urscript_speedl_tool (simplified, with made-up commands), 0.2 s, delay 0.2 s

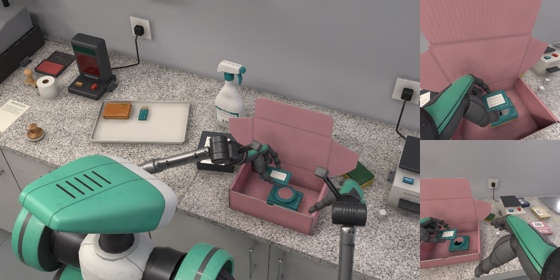R 254 1067 819, -37 82 44, 76 -1 65, 96, tips 15 -12 123, 21 106 124, 4 106 125, -13 107 122, -28 104 102. L 134 1171 991, 51 82 -25, -42 -1 -91, 27, tips 17 -19 124, 16 -79 125, 6 -44 63, -10 -42 56, -22 -42 51. Base. Camera 1295, -3 72 70, 100 5 0

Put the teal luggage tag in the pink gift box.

right: speedl(in_tool([0.000, 0.000, 0.000, 0.00, 0.00, 0.00]), a=5)
right: rq_move(0)
right: set_thumb([0.000, 0.000, 0.000])
right: set_index([0.000, 0.000, 0.000])
right: set_middle([0.000, 0.000, 0.000])
right: set_ring([0.000, 0.000, 0.000])
right: set_little([0.000, 0.000, 0.000])
left: speedl(in_tool([0.002, 0.001, 0.004, 0.00, 0.00, 0.00]), a=5)
left: rq_move(223)
left: set_thumb([0.000, 0.000, 0.000])
left: set_index([0.000, 0.000, 0.000])
left: set_middle([0.000, 0.000, 0.000])
left: set_ring([0.000, 0.000, 0.000])
left: set_little([0.000, 0.000, 0.000])
set_base([0.000, 0.000, 0.00])
